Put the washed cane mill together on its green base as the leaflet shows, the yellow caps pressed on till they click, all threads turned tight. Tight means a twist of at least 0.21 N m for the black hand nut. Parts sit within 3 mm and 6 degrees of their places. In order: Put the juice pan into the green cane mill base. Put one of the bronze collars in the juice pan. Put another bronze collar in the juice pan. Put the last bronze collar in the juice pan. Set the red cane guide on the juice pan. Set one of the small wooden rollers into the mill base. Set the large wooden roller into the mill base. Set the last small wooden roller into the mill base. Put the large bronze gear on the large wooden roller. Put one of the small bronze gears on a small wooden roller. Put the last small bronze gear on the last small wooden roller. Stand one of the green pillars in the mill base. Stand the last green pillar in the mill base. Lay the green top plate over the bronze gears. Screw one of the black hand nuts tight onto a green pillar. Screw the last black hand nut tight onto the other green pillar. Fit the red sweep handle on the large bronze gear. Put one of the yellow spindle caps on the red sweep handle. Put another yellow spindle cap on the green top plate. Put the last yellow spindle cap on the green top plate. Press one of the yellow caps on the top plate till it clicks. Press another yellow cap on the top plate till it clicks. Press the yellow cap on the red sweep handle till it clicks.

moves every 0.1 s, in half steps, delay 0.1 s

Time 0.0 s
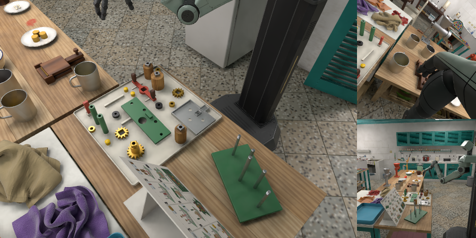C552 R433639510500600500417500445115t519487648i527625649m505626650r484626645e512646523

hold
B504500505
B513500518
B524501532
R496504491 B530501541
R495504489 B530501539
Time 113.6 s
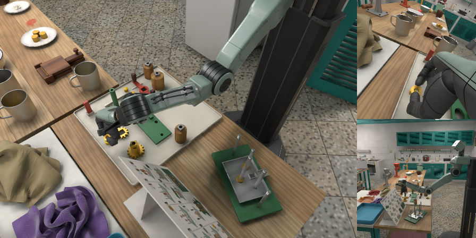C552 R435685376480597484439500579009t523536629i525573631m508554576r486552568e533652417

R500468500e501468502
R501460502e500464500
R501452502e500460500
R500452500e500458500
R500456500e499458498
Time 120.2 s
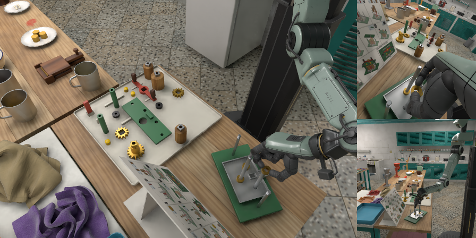C552 R564667335481597483432500574009t523536629i525573631m508554576r486552568e595609411

R501500509481498508500
R501500509482498509500
R501506504489500505500
R500508500495500503500
R499510498
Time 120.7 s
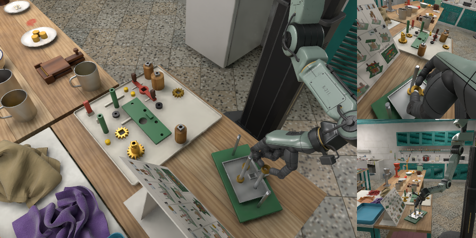C552 R564668336475592469432506573009t523536629i525573631m508554576r486552568e596614419

R500510500
hold
hold
hold
hold
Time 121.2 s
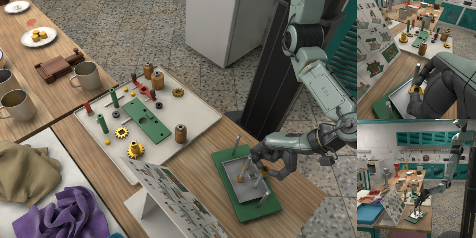C552 R564670336475591468431506573009t523536629i525573631m508554576r486552568e596615420

R500512500503502505500t502509496
R503528501505502511500
R503546501504500509500
R500560500
R500570500
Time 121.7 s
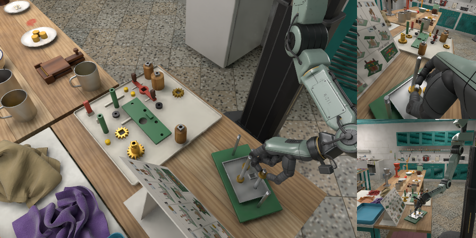C552 R564677336469591471432500573009t524536629i525573631m508554576r486552568e598613417

R500572500500500500500
R500566500
R500560500
R500546500
R500530500
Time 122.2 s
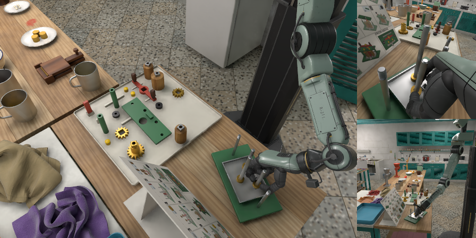C552 R564696336468590471432499573009t524536629i525573631m508554576r486552568e598608410

R500514500
hold
hold
R498498501t500507497i500494497
Rt500503499i500498499
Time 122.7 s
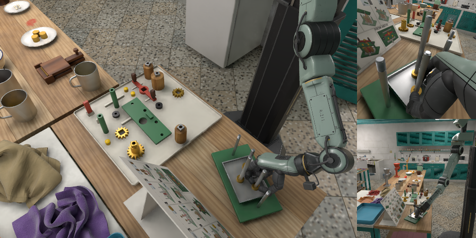C552 R564698336469591471432500573009t524536629i525573631m508554576r486552568e599606406

R500498500t500499500i500501500
hold
Ri500501500
R500496500t500497500i500505500m500499504r500499503
R500476500t499497500i499505500m500498508r500499506
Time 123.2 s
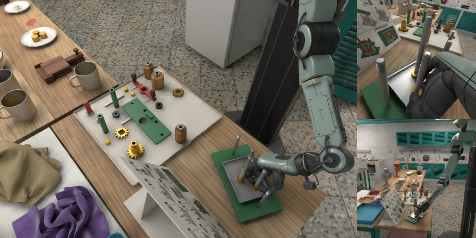C552 R564698336469591471432500573010t524535629i524574631m508554576r486552568e599606407

R500454500t499499500m500498509r500499506
R501436502m500499508r500499507
R499428503i500500499m500500506r500499505
R498424501r500498505
R499424498
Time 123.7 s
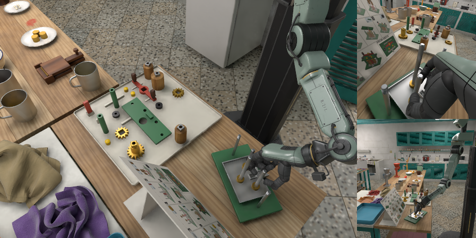C552 R564683336469591471432500573013t523534629i523579631m508552588r487550577e598612415

R499424498m500500501r500499502
R498424501
R491420504502496499500
R479418509503490498500
R456434521507476496500
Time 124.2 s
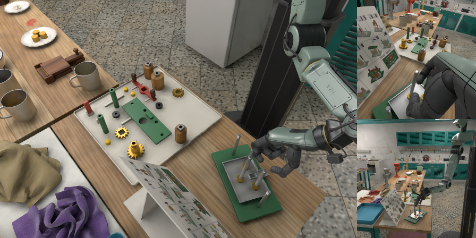C552 R563661336471591471430501571013t523534629i524579630m508552589r487548579e597614419

R432454535510464493500
R416462540512458492500
R415460541515456493500
R416460543516454495500
R415462541515454497500
